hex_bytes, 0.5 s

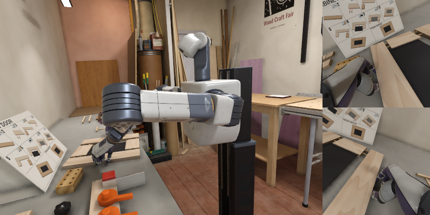R -364 371 1067, 4 95 -31, -99 0 -14, 13, tips 12 29 123, 14 72 125, 6 43 67, -10 41 60, -21 40 54. L -304 370 721, -9 95 30, 97 1 25, 14, tips 8 -33 122, 13 -79 125, 6 -44 68, -10 -41 60, -21 -41 55. Base. Camera 386, -1 18 98, 100 8 0

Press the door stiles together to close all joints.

8077FE808800800800D0E7F67DE8017F18158048018018398018038247FB7F5823808801804800800800FFF8017C97F48058377F38007FA7C48077E97CD7F77F27D3800800800
